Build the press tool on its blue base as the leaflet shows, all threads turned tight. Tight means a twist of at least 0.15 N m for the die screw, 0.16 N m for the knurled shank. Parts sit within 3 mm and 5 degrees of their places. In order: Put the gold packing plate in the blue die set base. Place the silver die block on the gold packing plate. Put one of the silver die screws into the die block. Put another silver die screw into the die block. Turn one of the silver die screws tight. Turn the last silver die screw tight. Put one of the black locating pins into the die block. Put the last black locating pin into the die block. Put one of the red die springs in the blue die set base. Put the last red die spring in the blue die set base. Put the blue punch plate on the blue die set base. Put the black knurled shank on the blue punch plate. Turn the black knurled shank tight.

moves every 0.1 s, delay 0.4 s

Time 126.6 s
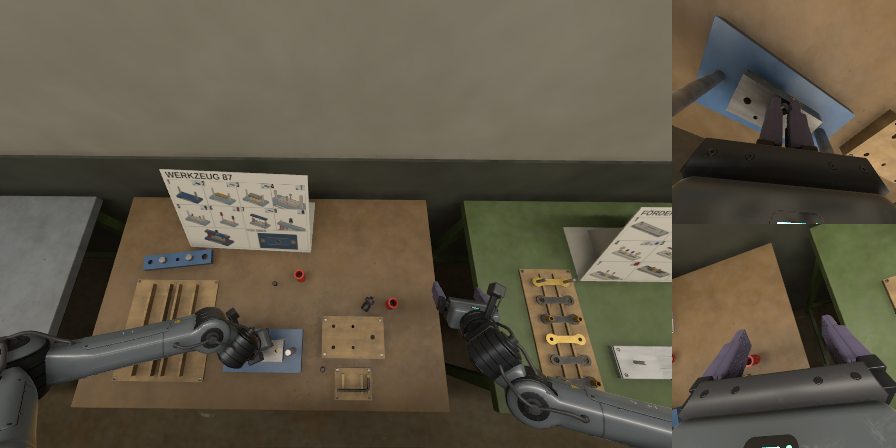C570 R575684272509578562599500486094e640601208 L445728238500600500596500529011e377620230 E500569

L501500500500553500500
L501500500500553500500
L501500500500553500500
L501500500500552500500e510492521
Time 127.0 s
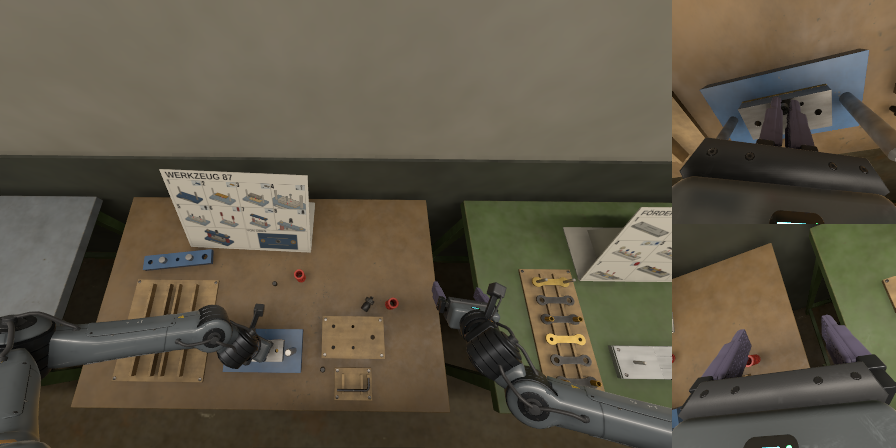C570 R575684272509578562599500486094e640601208 L445728238500600500587500451011e378617238 E500569

L501500500500553500500
L501500500500552500500
L501500500500545500500
L501500500500535500500
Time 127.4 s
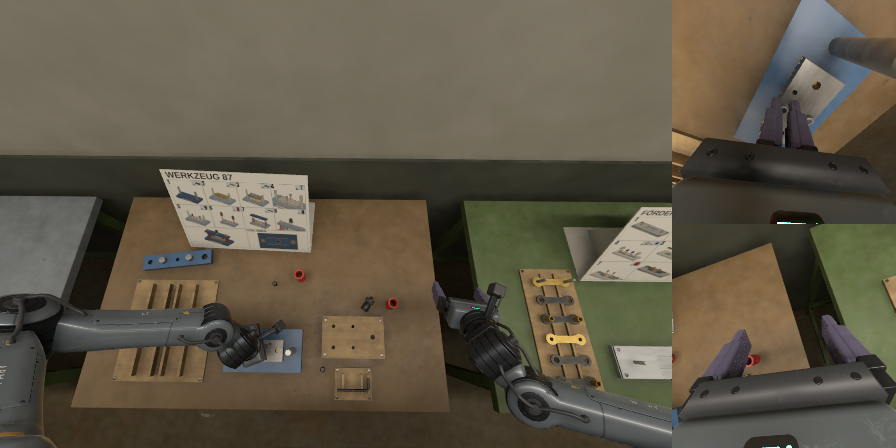C570 R575684272509578562599500486094e640601208 L445728238500600500524500403011e381614245 E500569

L501500500500520500500
hold
hold
L501500500500500500510
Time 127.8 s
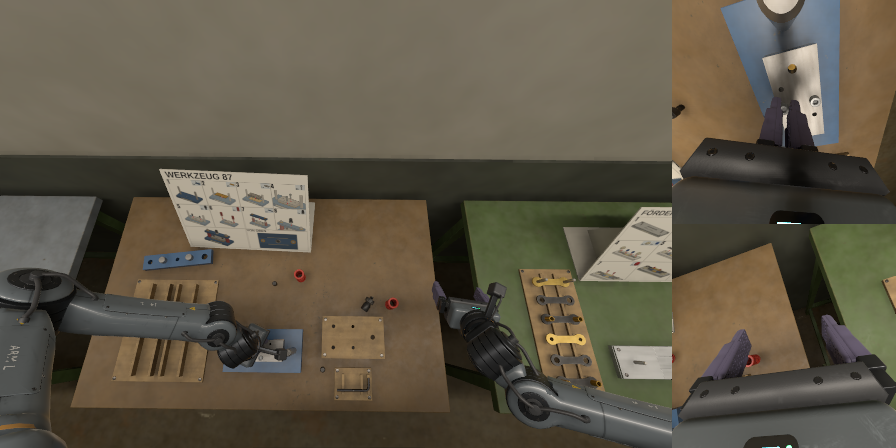C570 R575684272509578562599500486094e640601208 L445728238500600500453500412011e385610254 E500569

L501500500500500500509
hold
hold
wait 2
L499500500500497500500
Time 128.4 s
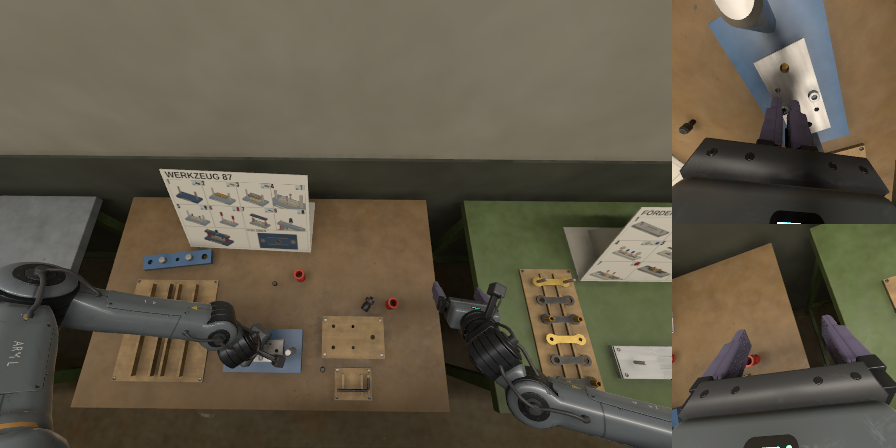C570 R575684272509578562599500486094e640601208 L445728238500600500443500418011e387609256 E500569

L500500500500485500500
L500500500500470500500
L500501500500458500500
L499501500500450500500
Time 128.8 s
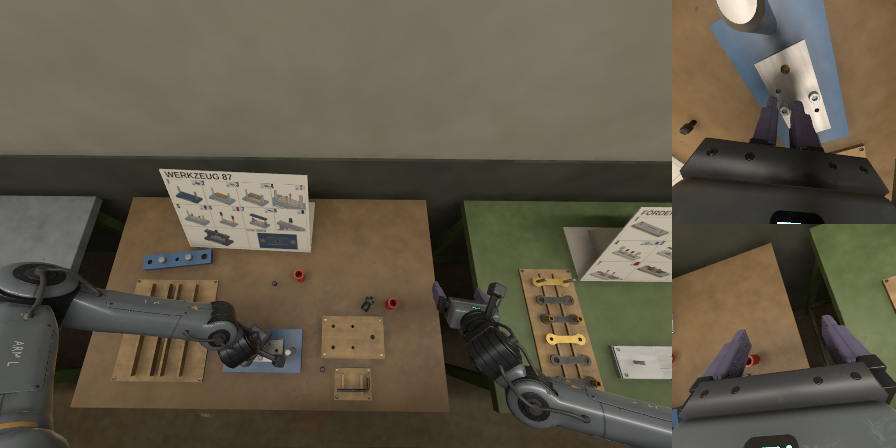C570 R575684272509578562599500486094e640601208 L445728238500600500444500417020e387609256 E500569

L500500500501447500500
L500500500500446500500
L500500500500445500500
L500500500500446500500
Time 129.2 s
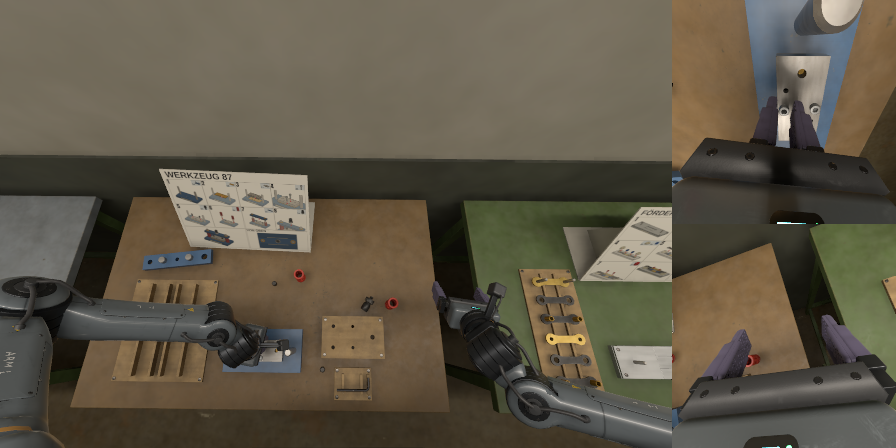C570 R575684272509578562599500486094e640601208 L445728238500600500491500400020e384612251 E500569

L500500499500446500500e495506485
L500500500500446500500
L500500501500446500500
L500500500500446500500
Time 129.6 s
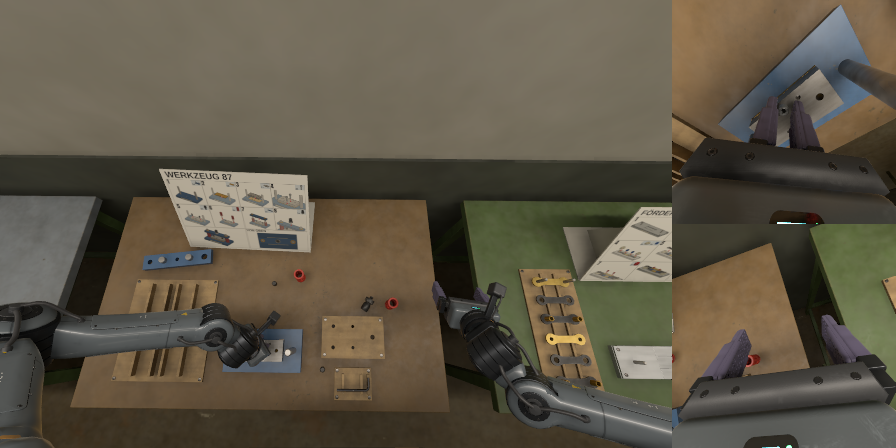C570 R575684272509578562599500486094e640601208 L445728238500600500568500427020e380616242 E500569

L500500500500446500500
L500500500500446500500
L500500500500446500500
L500500500500446500500
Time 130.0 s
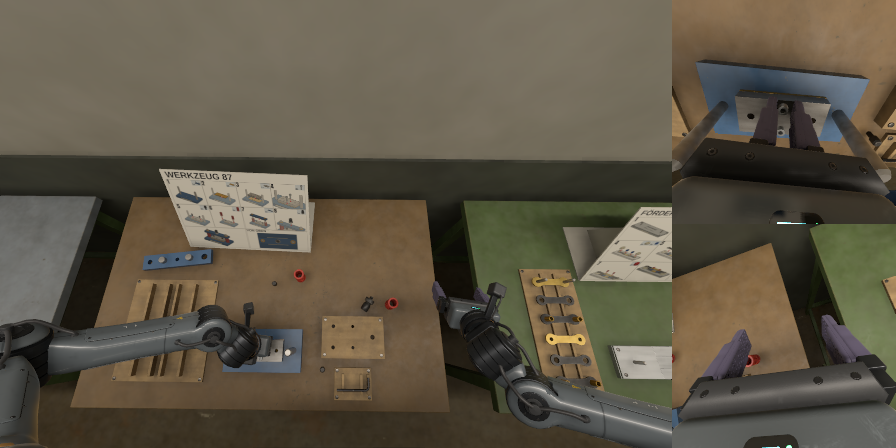C570 R575684272509578562599500486094e640601208 L445728238500600500600500501020e377619235 E500569

L500500500500446501500e500506487
L500500500500446500500
L501500500500446500500
L500500499500446500500
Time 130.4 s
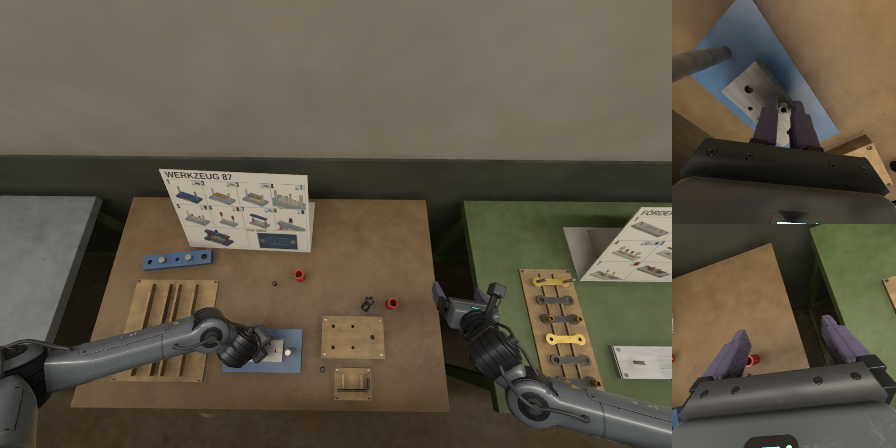C570 R575684272509578562599500486094e640601208 L445728238500600500567500575020e376622227 E500569

L501500500500446500500
L500500500500446500500
L500500500500446500500e502506484
L500500500500447500500
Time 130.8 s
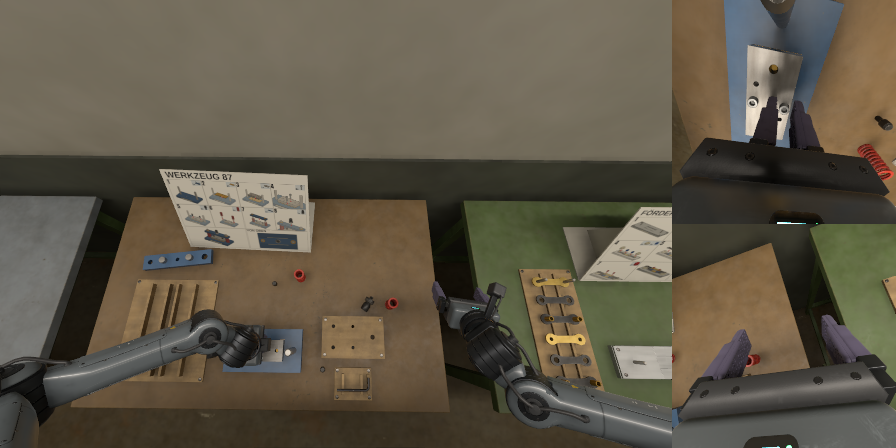C570 R575684272509578562599500486094e640601208 L445728238500600500490500599020e376625220 E500569

L500500501500454500500
L500500500500464500480
L500500500500479500500
hold
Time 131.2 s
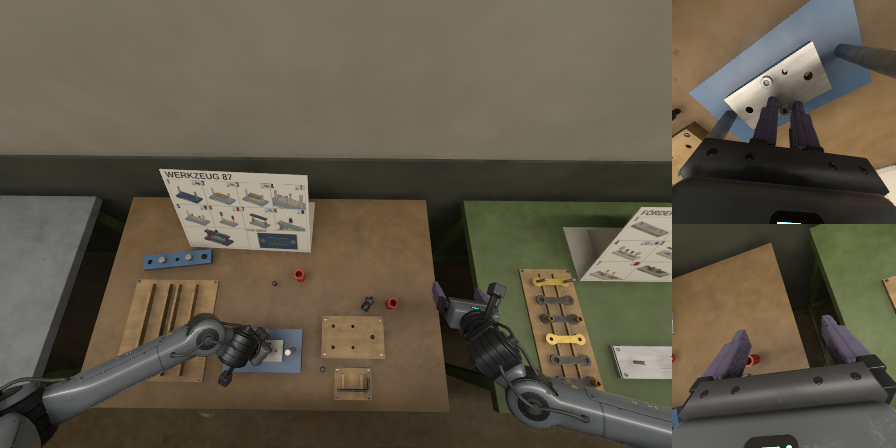C570 R575684272509578562599500486094e640601208 L445728238500600500414500551020e378628210 E500569

hold
hold
hold
L501500500500502500500
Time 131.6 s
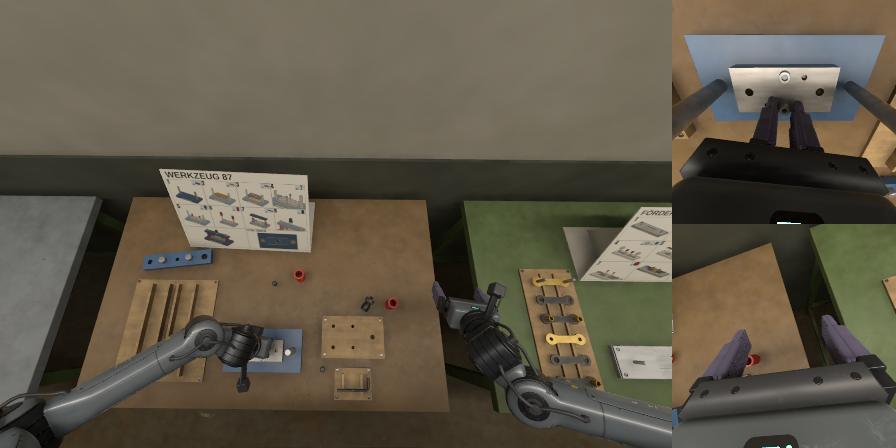C570 R575684272509578562599500486094e640601208 L445728238500600500402500518020e379630206 E500569

L501500500500515500500
L501500500500530500500
L501500500500543500500
L501500500500551500500e496492521
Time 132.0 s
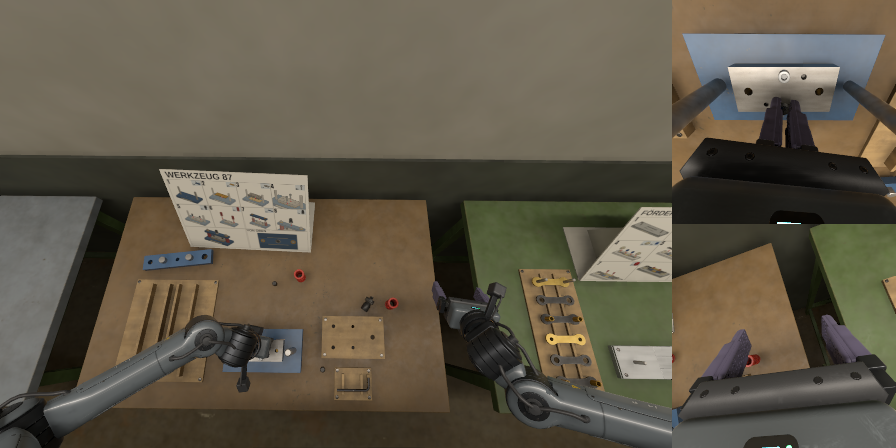C570 R575684272509578562599500486094e640601208 L445728238500600500402500519011e379630206 E500569

L501500500500554500500
L501500500500555500500
L501500500500555500500
L501500500500554500500
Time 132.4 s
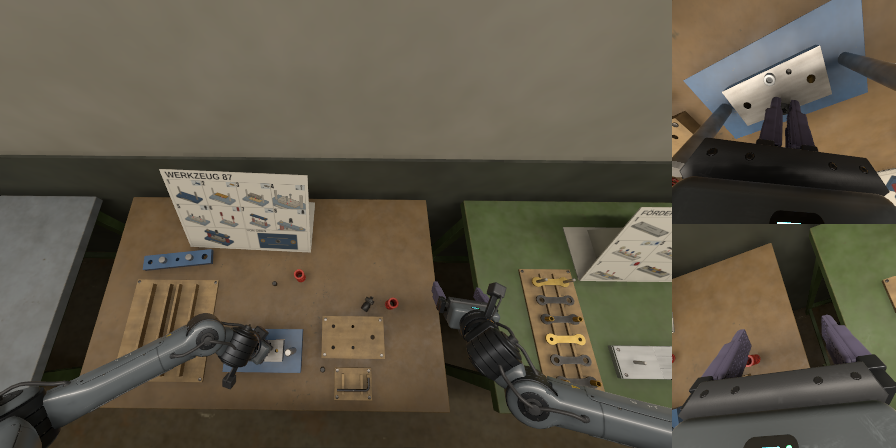C570 R575684272509578562599500486094e640601208 L445728238500600500424500565011e378628211 E500569

L501500500500554500500
L501500500500555500500
L501500500500555500500e501492519
L501500500500554500500
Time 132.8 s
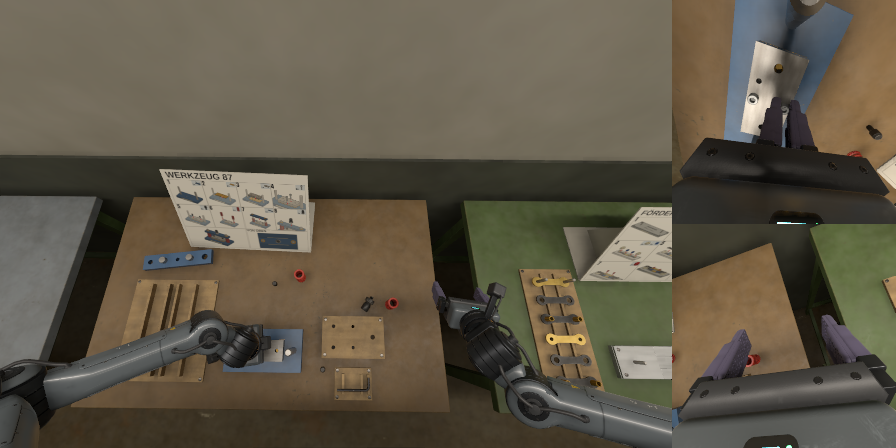C570 R575684272509578562599500486094e640601208 L445728238500600500498500600011e377625219 E500569

L501500500500554500500
L501500500500555500500
L501500500500555500500
L501500500500555500500
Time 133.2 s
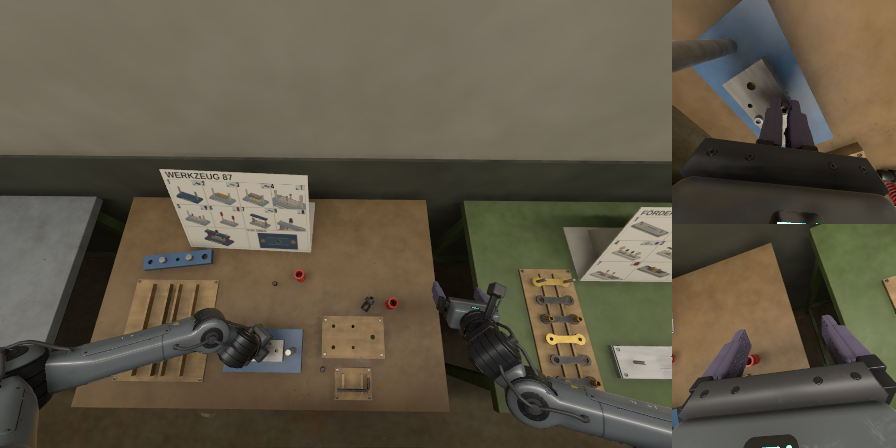C570 R575684272509578562599500486094e640601208 L445728238500600500573500568011e377622227 E500569

L501500500500555500500e505493520
L501500500500554500500
L501500500500554500500
L501500500500555500500
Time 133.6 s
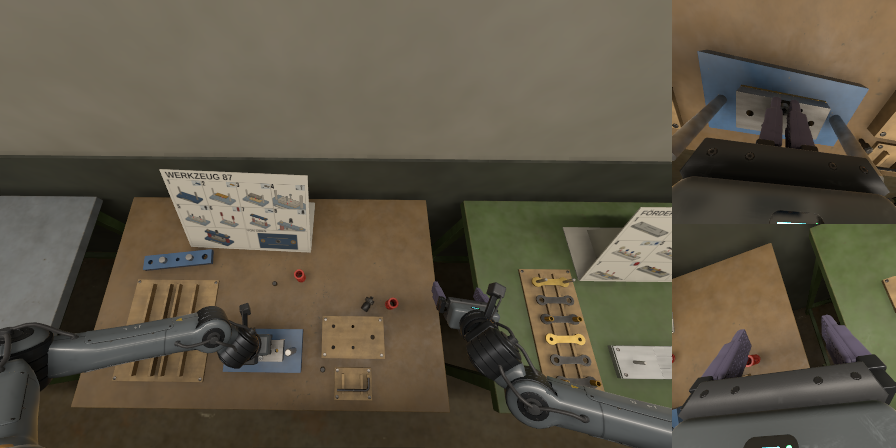C570 R575684272509578562599500486094e640601208 L445728238500600500600500491011e377619233 E500569

L501500500500555500500
L501500500500555500500
L501500500500554500500e512491522
L501500500500553500500
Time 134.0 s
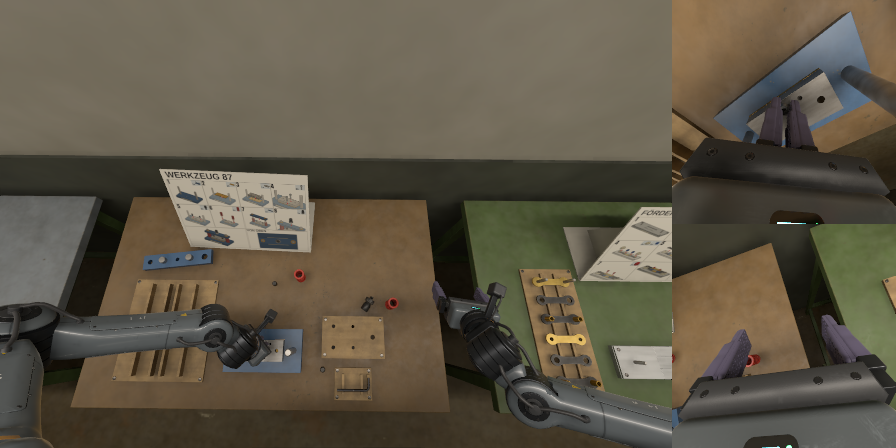C570 R575684272509578562599500486094e640601208 L445728238500600500560500420011e379616242 E500569

L501500500500546500500
L501500500500537500500
L501500500500521500500
hold
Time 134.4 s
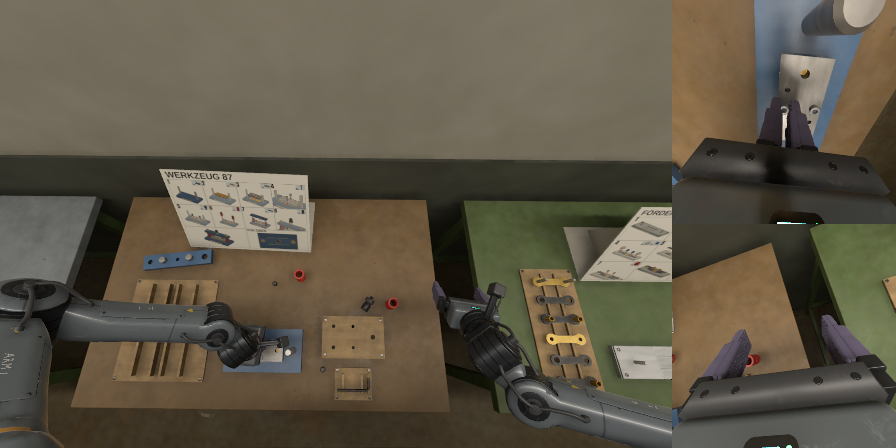C570 R575684272509578562599500485094e640601208 L445728238500600500480500402011e383612250 E500569

hold
L501500500500500500510
L501500500501500500509
hold
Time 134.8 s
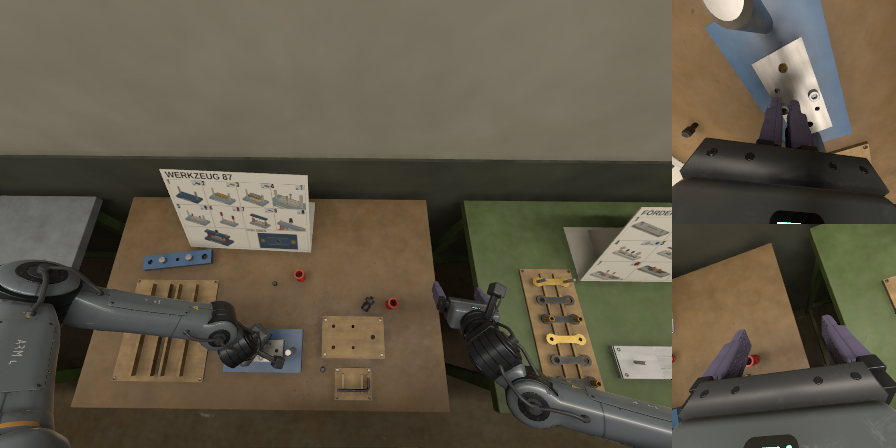C570 R575684272509578562599500486094e640601208 L445728238500600500439500420011e387609257 E500569

hold
L500500500500497500500
L500500500500485500500
L500500500500470500500
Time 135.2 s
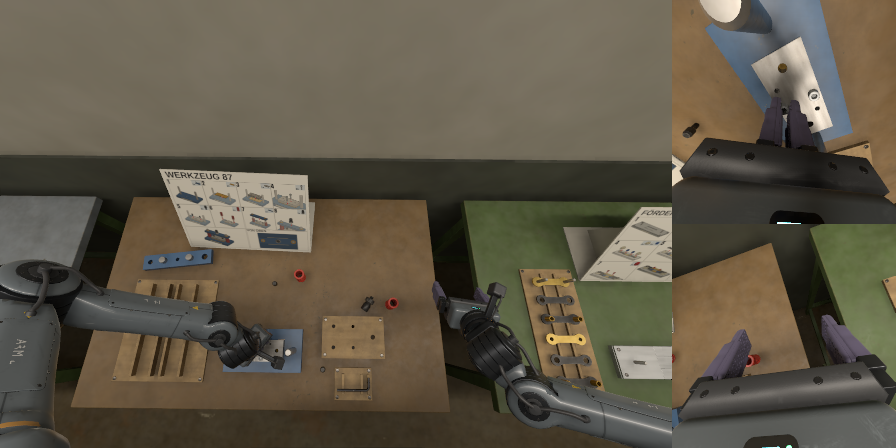C570 R575684272509578562599500486094e640601208 L445728238500600500439500421017e387609257 E500569

L499501499500457500500
L499500500500449500500
L500500500500446500500
L500500500500446500500
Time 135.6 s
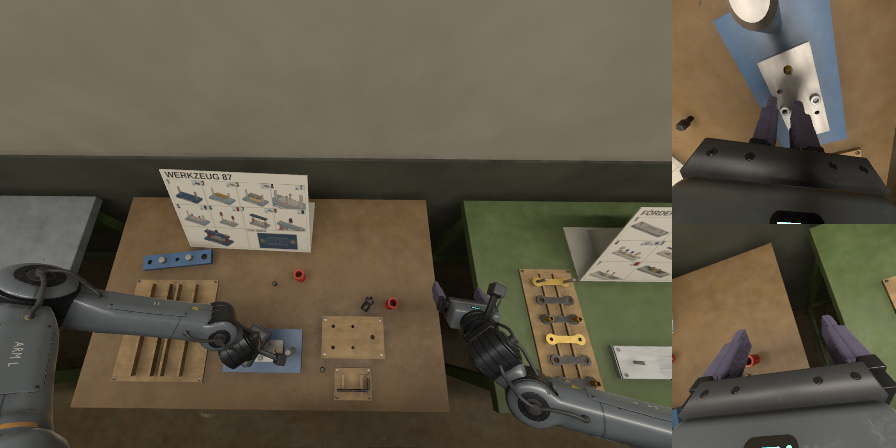C570 R575684272509578562599500486094e640601208 L445728238500600500453500412020e387610255 E500569

L500500500500446500500
L500500500500445500500
L501500500501445500500e495506484
L500500500501446500500
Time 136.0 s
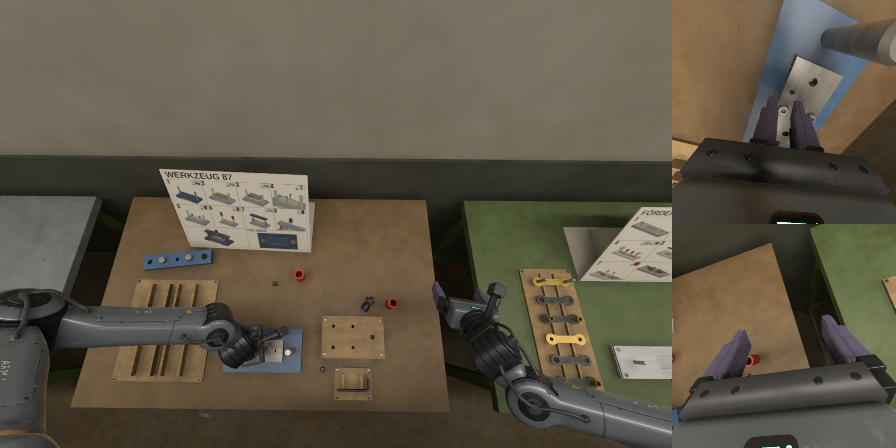C570 R575684272509578562599500486094e640601208 L445728238500600500529500404020e382614247 E500569

L500500500500445500500
L500500500500445500500
L500500500500446500500
L500500500500446500500
